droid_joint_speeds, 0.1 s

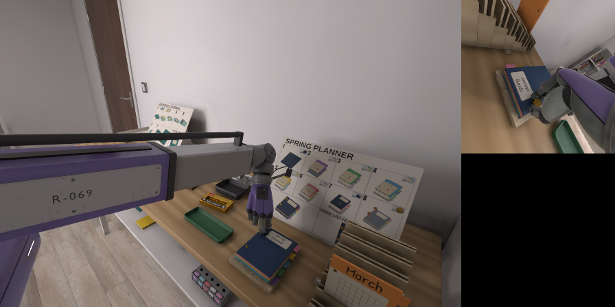R joints -15 79 227 -23 -108 141, 666 88 55, 0 0 -100, -60 -80 0, 12, tips 15 32 122, 23 56 122, 6 61 122, -8 29 64, -17 31 56. Torso joints 693. Base. Camera 321 -305 517, 46 80 -38, 87 -49 1

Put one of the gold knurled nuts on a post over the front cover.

[0.00, -0.01, -0.006, -0.03, 0.03, 0.03, 0.84, 0.004, -0.017, -0.007, 0.002, 0.011, 0.003, 0.000, 0.000, 0.000, 0.010, -0.001, 0.007, 0.010, -0.001, -0.002, 0.000, 0.000, 0.000, 0.00]
